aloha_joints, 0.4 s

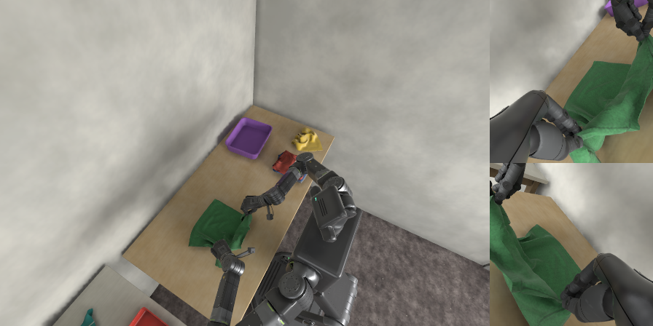R joints 48 43 -72 135 20 -78 60, 361 -66 152, 12 6 -99, 90 42 14, 0, tips 14 42 124, 22 49 125, 4 51 125, -13 47 121, -28 49 109. L joints 63 67 -87 138 28 -54 59, 362 164 153, 12 -6 -99, -87 46 -14, 0, tips 16 -38 126, 22 -52 126, 6 -51 127, -13 -47 122, -27 -49 109. Torso joints 346. Base. Camera 76 456 1383, 30 -52 -80, -87 -50 0
[1.094, 1.165, -1.526, 2.400, 0.482, -0.938, 1.031, 0.00, 0.016, -0.038, 0.126, 0.022, -0.052, 0.126, 0.006, -0.051, 0.127, -0.013, -0.047, 0.122, -0.027, -0.049, 0.109, 0.833, 0.742, -1.260, 2.363, 0.357, -1.364, 1.042, 0.00, 0.014, 0.042, 0.124, 0.022, 0.049, 0.125, 0.004, 0.051, 0.125, -0.013, 0.047, 0.121, -0.028, 0.049, 0.109, 0.346, 0.000, 0.000, 0.000]

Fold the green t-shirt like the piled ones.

[1.094, 1.166, -1.526, 2.400, 0.482, -0.938, 1.031, 0.00, 0.019, -0.075, 0.107, 0.019, -0.031, 0.116, 0.005, -0.039, 0.120, -0.013, -0.048, 0.122, -0.027, -0.049, 0.109, 0.832, 0.743, -1.260, 2.363, 0.357, -1.364, 1.042, 0.00, 0.019, 0.075, 0.108, 0.019, 0.031, 0.117, 0.005, 0.041, 0.120, -0.013, 0.047, 0.122, -0.028, 0.050, 0.109, 0.346, 0.000, 0.000, 0.000]
